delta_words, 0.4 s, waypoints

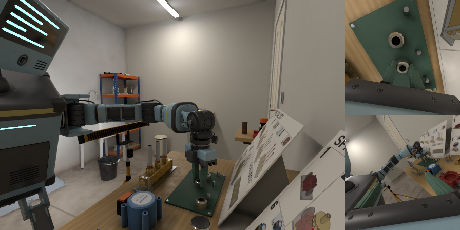R -421 48 241, 65 7 76, 68 39 -62, 110. L 93 298 556, 0 100 0, 51 0 -86, 30. Camera 324, 0 13 99, 100 0 0

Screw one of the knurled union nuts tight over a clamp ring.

R right 0 L left 12 up 29 near 1 ccw 2 close 9
